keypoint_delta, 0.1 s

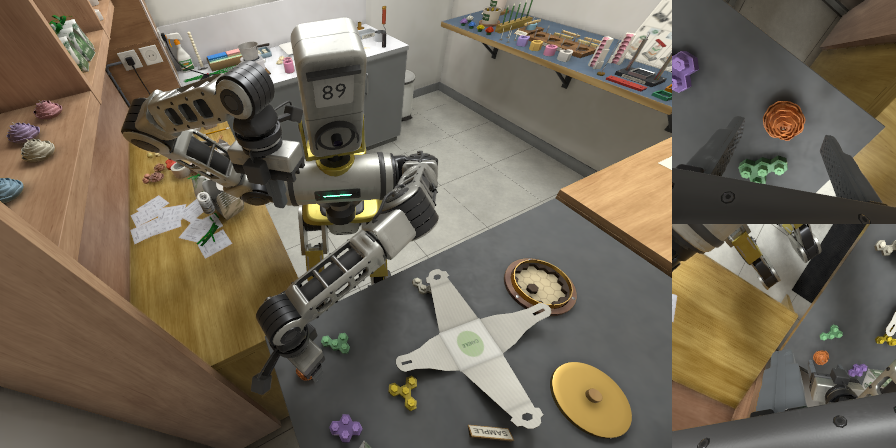R -139 389 412, 0 100 0, 95 0 -33, 0. L -126 658 204, 0 100 0, -74 0 67, 78. Base. Camera 721, -6 75 66, 100 9 0

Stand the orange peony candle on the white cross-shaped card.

R500500500 L500508500500500500500500500
